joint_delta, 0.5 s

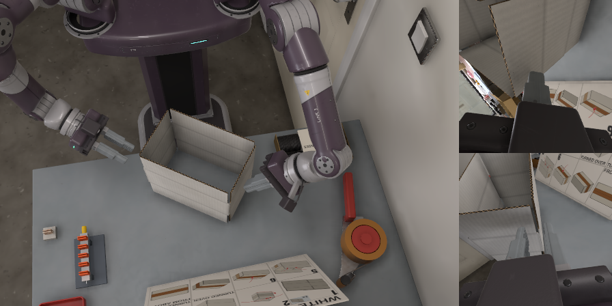R joints 30 42 21 124 -83 -67 -10, 401 -148 208, 50 77 -40, 84 -54 2, 24. L joints 10 46 38 42 -139 -78 -70, 536 132 214, -14 -67 -73, 62 51 -60, 0. Torso joints 791. Base. Camera 895 4 1205, -41 9 -91, 18 98 1

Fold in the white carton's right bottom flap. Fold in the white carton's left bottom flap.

R492496498505515498518500 B500500500
